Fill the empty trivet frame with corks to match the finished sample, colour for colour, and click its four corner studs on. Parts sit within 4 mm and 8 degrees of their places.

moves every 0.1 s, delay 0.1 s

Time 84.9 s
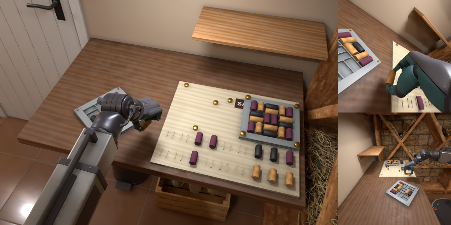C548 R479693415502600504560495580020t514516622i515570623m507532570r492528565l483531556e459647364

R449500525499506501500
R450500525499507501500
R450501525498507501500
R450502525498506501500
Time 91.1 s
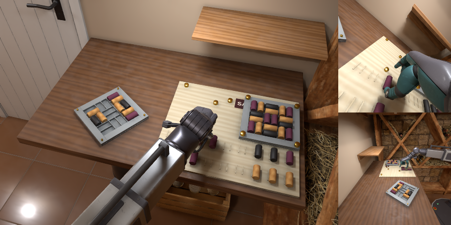C548 R524697408503599511529489595039t515508622i515587623m506536587r491531578l482532571e503652356

hold
hold
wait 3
R499500501
hold
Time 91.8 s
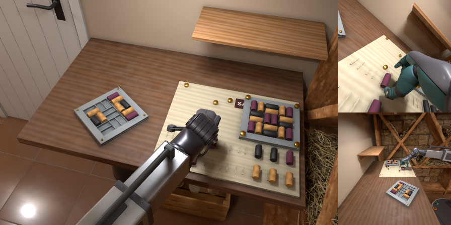C548 R526699407503599512526488596039t515508622i515587623m506536587r491531579l482532571e505654355

hold
hold
R500508500t500502500i500496501
R499515500t500505500i500492501
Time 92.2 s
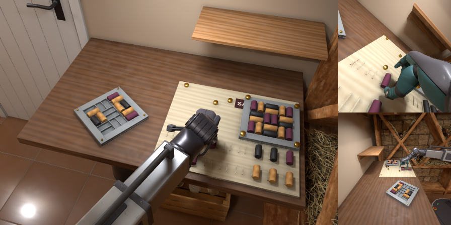C548 R526699408503599512526488596039t515508622i515587623m506536587r491531578l482532571e505653355

R499515501t500509500i500489500
R499511501t500509500i500489500
R500508501t500507500i500492500
R500505500t500505500i500492500
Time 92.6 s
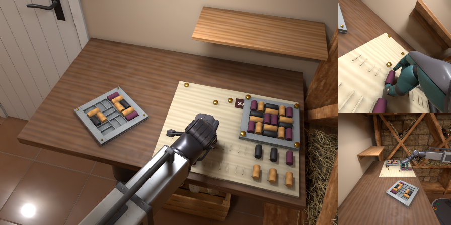C548 R526705407503599512526488596024t515516622i515575623m506536587r491531579l482532571e505658355

Rt500495500i500498500
Rt500499499i500494499m500499498r500499498l501500499
Rt501506498i501490498m500498496r500499496l502499496
R500498501t501509498i501489498
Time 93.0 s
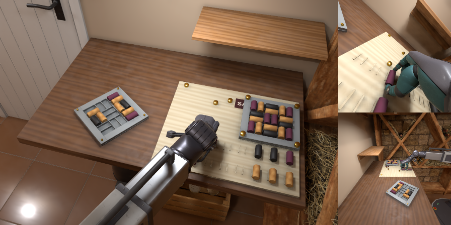C548 R526706407503599512526488596025t515514622i515572623m506536587r491531578l482532570e505659355

R500490501t501511498i501489498m500498496r500499496l502499496
R498480502t500511498i501488498m500498496r500499496l502499496
R488474505499503500500m500498496r500499496l501499496
R475474510499507500500m500499496r500499496l501499496
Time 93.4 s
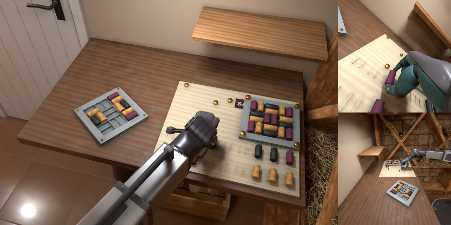C548 R525700408503599512526488596021t515516622i515570623m506533581r492530574l483531564e505656355

R463482514499508501500m500499496r500499496l501499496
R456491517498508501500m500499496r500499496l501500497
R452497518498508501500m500499496r500499496
R451499519499508501500m500499496r500499496l500501499
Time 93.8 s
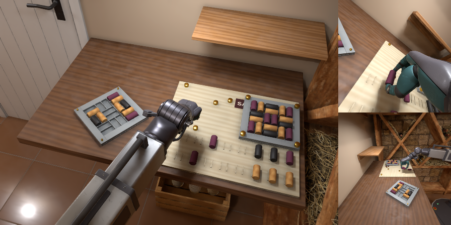C548 R509693413503600509538491592020t515516622i515570623m507532576r492529569l484530560e490648360

R451500519499508501500
R452501518498507501500m500500497r500500496l500501499
R451501519498507501500
R451500519499508501500
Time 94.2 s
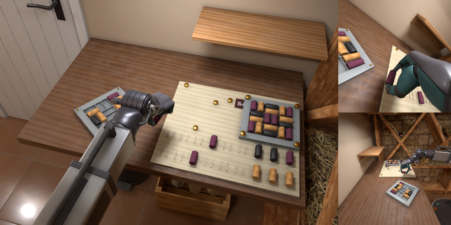C548 R491693420503600507547492588020t515516622i515570623m507532573r492528567l483530558e470648368

R452500518499508501500m500501498r500500497l500500499
R452501518498508502500
R453501518498508502500
R451500519499507501500
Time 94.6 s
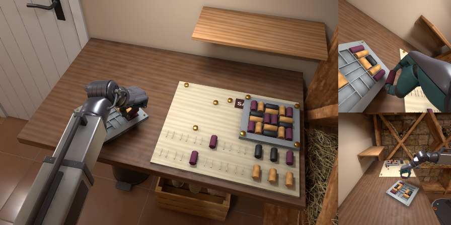C548 R468693429502600504559495581020t515516622i515570623m507533570r492528564l483531556e451647376

R452500518499507501500
R452501518498508501500
R452502518498508501500
R453503518498508501500
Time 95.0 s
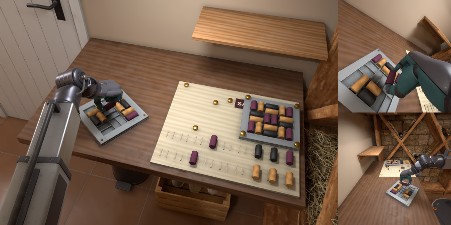C548 R449693435502600503567497574021t515516622i515570623m507533570r492528564l483531556e431647386

R458505517499508502500
R465508514499507502500
R476510509499506501500
R487510505499504501500
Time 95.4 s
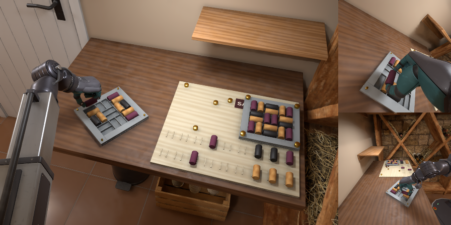C548 R430696442500600501576499565021t515516622i515570623m507533570r492528564l483531556e414648396

R496507502
hold
R501500501500500500500
hold
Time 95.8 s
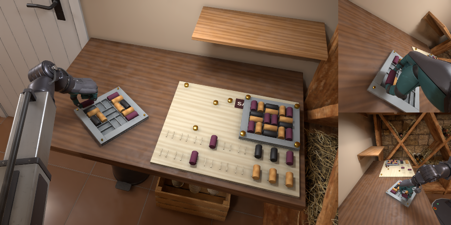C548 R427698443500600500578500563021t515516622i515570623m507533570r492528564l483531556e411650398

R501501500
R501506500
R502512501
R502514501
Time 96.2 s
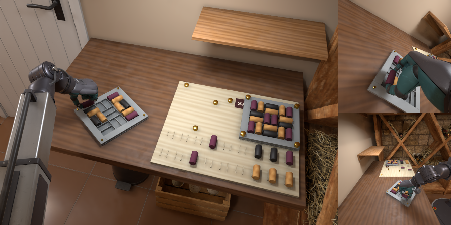C548 R427699443500600500578500563021t515516622i515570623m507533570r492528564l483531556e411651398

R502513500
R501509500
R501506500
hold
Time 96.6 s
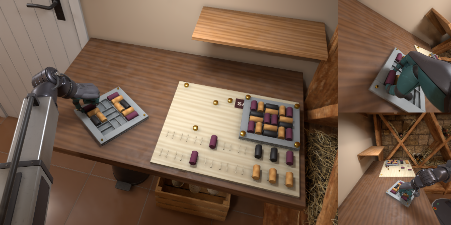C548 R428704443500600500578500563021t515516622i515570623m507533570r492528564l483531556e411655398

hold
Rt499511498r500501498l501500501
R500500501
Rt499508499i501491499r500501499
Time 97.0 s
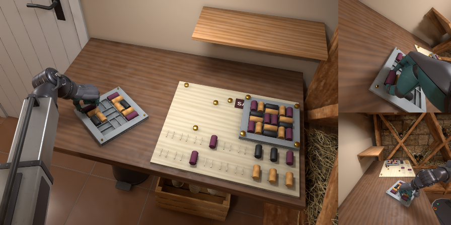C548 R428705443500600500578500563021t514516622i515570623m507533570r492528564l483531556e411656398

Rt501503500i501497500r500499500l500500501
R501501500t501500500i500501500r500499500l499500500
Rt501499500
Rt501499500
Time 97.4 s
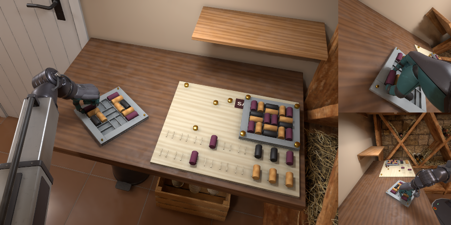C548 R428705443500600500578500563022t514515622i515572623m507533570r492528564l482531556e411656398

Rt501498500i500501500l501500500
Rt501496500i500502500
Rt501492500i500510500m500500504r500500503l500500502
R500499500t501489500i500513500m500501505r499502507l500500508
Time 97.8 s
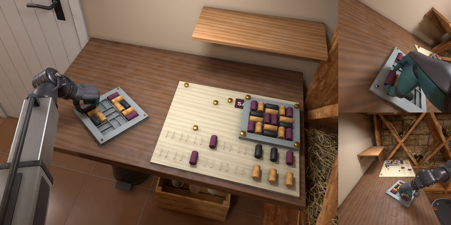C548 R428705443500600500578500563025t515513622i515574623m507533570r492528564l483531556e411656398

R501490500t500490500m500502511r499501507l500501510
R503480499t500497500i500506500m500502511r499501506l500501509
R514478493500497499500t500503500m499503510r500501503
R527481485501494499500t500505500m499502506r500501503l500501504
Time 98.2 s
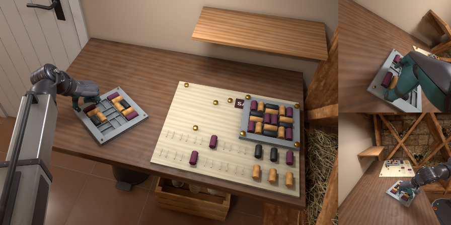C548 R429700443500600500577500563042t515503622i515586623m507534582r492529573l482531565e411652398

R538488478502492499500r500501503
R543495475501492499500m500501502r500501503
R545499474501492499500l500501502
R545500474501492499500r500501501l500501502
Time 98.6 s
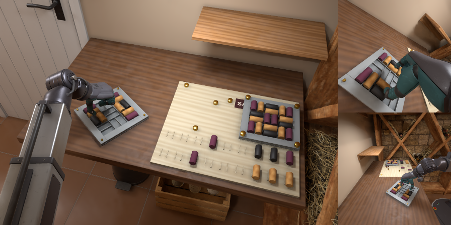C548 R445696433501600502570498572039t515508622i515587623m506536586r492531577l482532568e425648387

R545500473501492499500
R546499474502492499500
R545499474502492499500l500500501
R545500474501493499500
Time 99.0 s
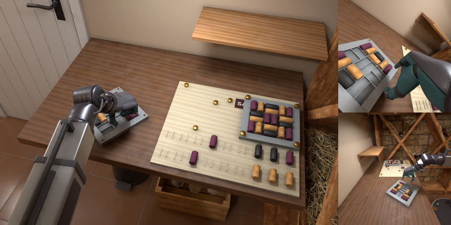C548 R464695422502600505560495580039t515508622i515587623m506536587r492531578l482533570e443649373

R545500474501493499500
R545500474501492499500
R545500474501492499500
R546500474501492499500
